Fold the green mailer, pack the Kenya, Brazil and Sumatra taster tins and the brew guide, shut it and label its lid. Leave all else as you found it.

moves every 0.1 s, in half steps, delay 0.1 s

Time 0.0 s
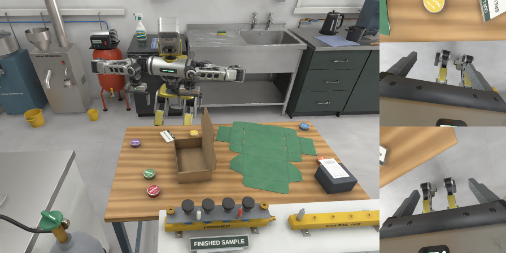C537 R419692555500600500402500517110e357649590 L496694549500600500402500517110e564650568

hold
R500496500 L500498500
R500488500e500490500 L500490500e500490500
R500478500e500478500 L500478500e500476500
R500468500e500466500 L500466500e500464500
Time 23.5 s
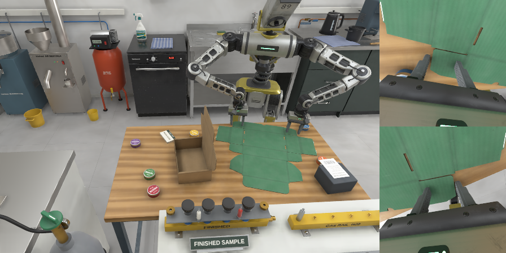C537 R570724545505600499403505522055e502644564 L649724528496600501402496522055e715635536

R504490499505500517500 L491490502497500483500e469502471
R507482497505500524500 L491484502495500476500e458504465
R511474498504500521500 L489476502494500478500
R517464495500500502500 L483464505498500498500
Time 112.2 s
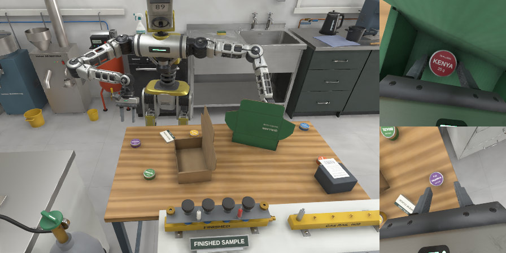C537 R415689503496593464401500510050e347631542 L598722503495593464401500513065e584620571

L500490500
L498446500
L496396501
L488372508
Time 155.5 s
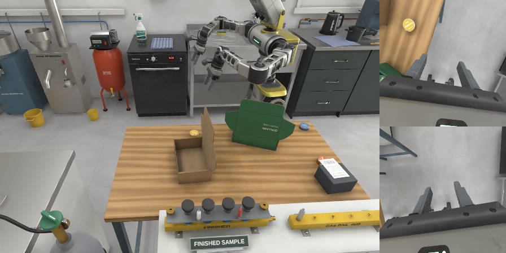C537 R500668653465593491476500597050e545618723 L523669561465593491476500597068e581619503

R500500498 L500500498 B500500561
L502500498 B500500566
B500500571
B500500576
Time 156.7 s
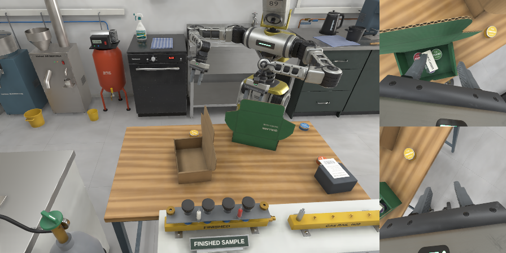C537 R506668568478593472421500561050e497618649 L582669510478593472420500561068e665619502

B500500574
B500500569
B500500563
B500500557
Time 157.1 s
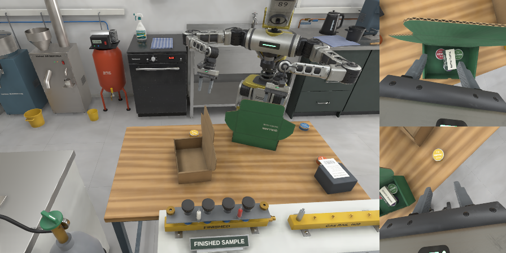C537 R520668544485593468409500542050e493618623 L606669504485593468409500542068e688619513

B500500551
B500500544
B500500536
B500500527
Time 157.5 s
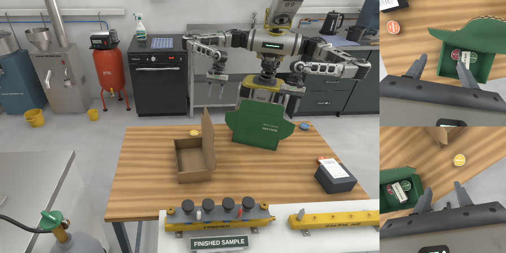C537 R532668530490593466404500529050e494618605 L623669503490593466404500528068e702619523

R498500502 L498500500 B500500519
B500500511
R498500502 L498500500
hold
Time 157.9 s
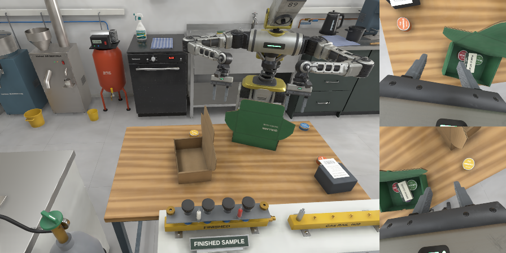C537 R536668526492593465403500524050e495618600 L629669503492593465403500524068e705619526

hold
hold
hold
R503526476525502487460 L461474500504502499460
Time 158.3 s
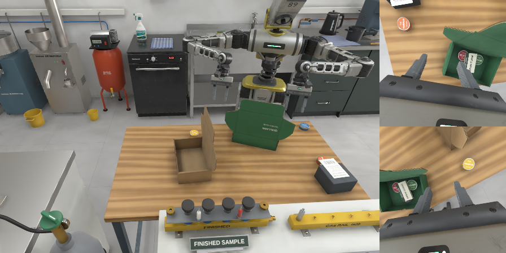C537 R536668526492593465403500524050e495618601 L628669503492593465403500524068e705619526

R506550454549504471460 L422446500507502497460
R507556446556506467460 L411440498509504498460
R508548453551506470500 L419446497511504498465
R510534463540504476500 L421446496513504497500
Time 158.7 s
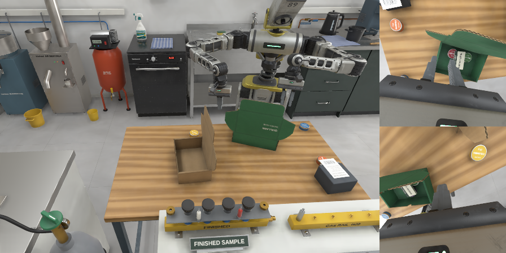C537 R537679516512599502405511529000e503622582 L612657502492596471403500526000e688614520

R504518480521502486500 L410446489513504497500
L399450483513504497500e387462501
L393462473513504497500
L410476471509504498500
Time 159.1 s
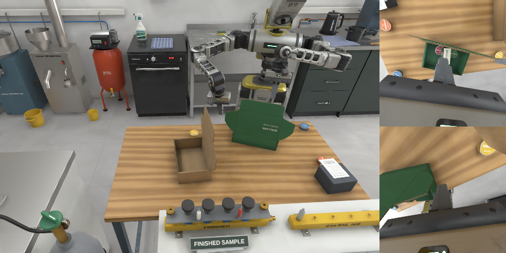C537 R538681514518598511406514531000e507624576 L591647499495598482404500529000e664607520

L451490481
hold
hold
hold
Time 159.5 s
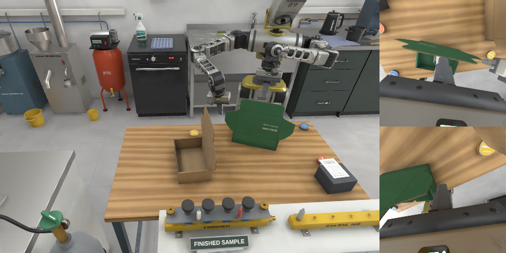C537 R538681514518598511406514531000e507624577 L585646497495598483405500530000e656606522

hold
L498516491
L497528487
L498530491500502500500
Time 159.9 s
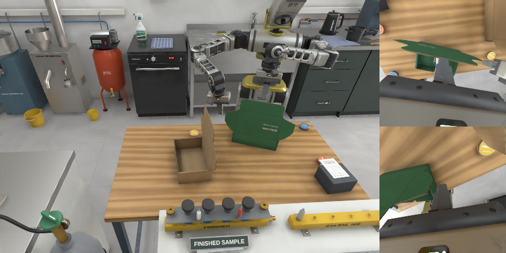C537 R538681514518598511406514531000e507624577 L584649495495598483405500530000e656608522

L500524502
L507516524
L515512544
L517520555
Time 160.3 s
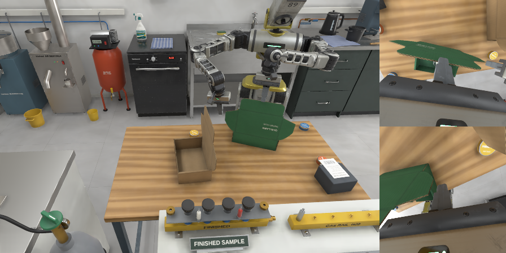C537 R538681514518598511406514531000e507624577 L586651500494598483405500531000e659610521

L519528557
L520542561e524516495
L520556561
L516568552
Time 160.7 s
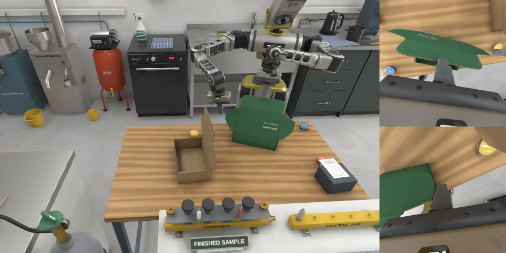C537 R538681514518598511406514531000e507624577 L590656513494598482405500531000e664612520

L511572537
L506564522
L502560509
L499556496
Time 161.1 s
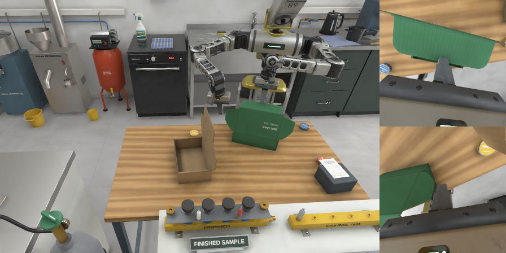C537 R538681514518598511406514531000e507624577 L592669518495598483405500531000e666619520

L497552487
L494544482
L497528487
L509488526
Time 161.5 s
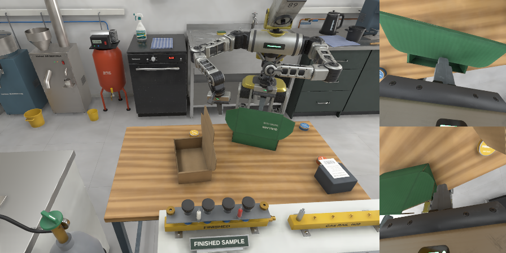C537 R538681514518598511406514531000e507624577 L591677515495598483405500531000e666623520

L526450561502500500500e521474496
R500500500 L562448548508500500500e554472495
L594470510517500497500
L610490472521500496500
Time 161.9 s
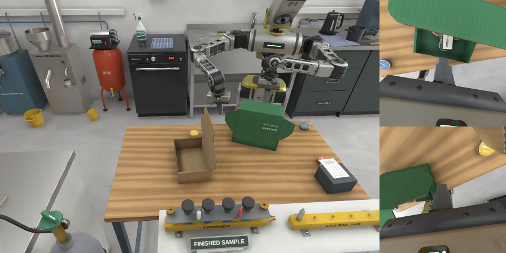C537 R538681514518598511406514531000e507624577 L602669523495599489405499531000e677620519

L613496450523500497500
L612498444523500497500
L612498442523498497500
L611502439523498497500
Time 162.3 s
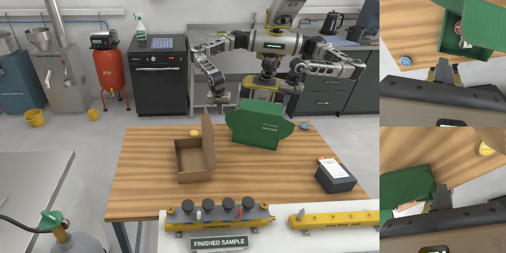C537 R538681513518598511406514531000e507624577 L626668512497600505405495530000e698621523

L601506435523500497500
L557524422516500501500e509504504
L505544409509500506500e466512487
L467560403505500507500e430520475
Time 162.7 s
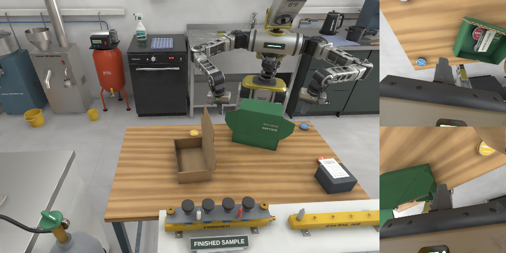C537 R538681513518598511406514531000e507624577 L639673496495598518405490529000e702623525

L454562409500500508500
L465540442
hold
L494500499
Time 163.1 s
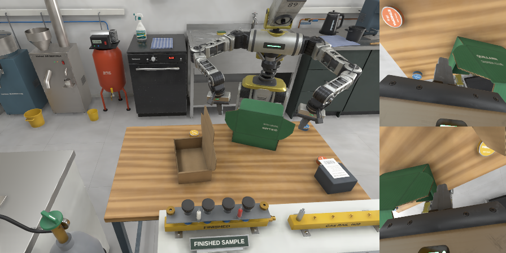C537 R538681513518598511406514531000e507624577 L633681483491598519405486528000e691626522

hold
hold
hold
L498500500
L496500499
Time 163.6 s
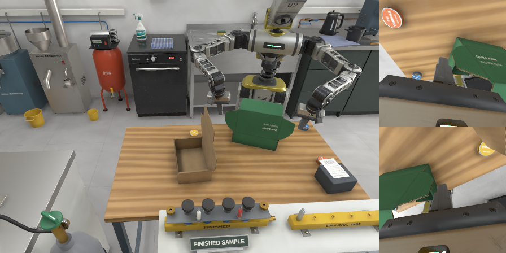C537 R538681513518598511406514531000e507624577 L633681483491598519405486528000e691626522

hold
hold
hold
R511500494502502498500 L487500501504500499500
